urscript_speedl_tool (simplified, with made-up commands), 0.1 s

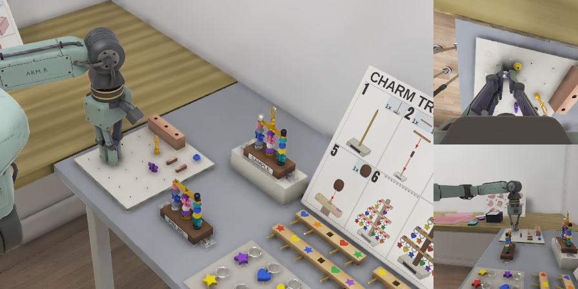R -196 906 1153, 0 100 0, 61 0 79, 10. Base. Camera 935, 2 61 79, 100 -2 0

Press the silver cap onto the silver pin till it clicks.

speedl(in_tool([0.000, 0.000, 0.000, 0.00, 0.00, 0.00]), a=5)
rq_move(254)
set_base([0.000, 0.000, 0.00])
